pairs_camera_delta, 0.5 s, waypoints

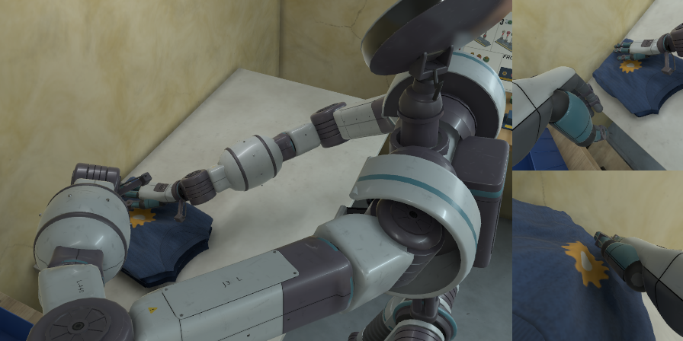R -338 134 1625, -30 58 76, -88 -48 2, 34, tips 73 128 91, 37 176 121, 7 187 128. L -334 159 1194, 12 82 56, 63 37 -69, 28, tips 21 -34 153, 30 -82 155, 6 -82 155. Base. Camera 1989, -1 -75 -66

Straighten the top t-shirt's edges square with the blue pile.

R: position x=+31 y=-33 z=+37 rotation rx=-0.1 ry=+0.1 rz=-0.1 grip=+2 thumb thumb_x=+1 thumb_y=+0 thumb_z=+0 index index_x=+0 index_y=+0 index_z=-1 middle middle_x=+0 middle_y=+2 middle_z=-2 | L: position x=+0 y=+1 z=+1 grip=-1 thumb thumb_x=+0 thumb_y=+1 thumb_z=+0 index index_x=+0 index_y=+0 index_z=+0 middle middle_x=+0 middle_y=+0 middle_z=+0
